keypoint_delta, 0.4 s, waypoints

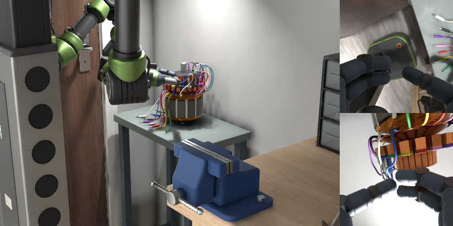R 15 492 1832, 72 21 66, -66 -9 75, 0, tips 0 -9 129, 12 8 131, -12 7 130. L -179 463 1876, -19 98 -4, 97 19 13, 13, tips 0 16 130, 12 -14 131, -12 -14 131. Base. Camera 672, 0 32 95, 100 1 0

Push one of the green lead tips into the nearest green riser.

R510486489452608475428608489t500493501i500507500m500507500 L500500499505500502496498501t500500500i500500500m500500500 B500500500
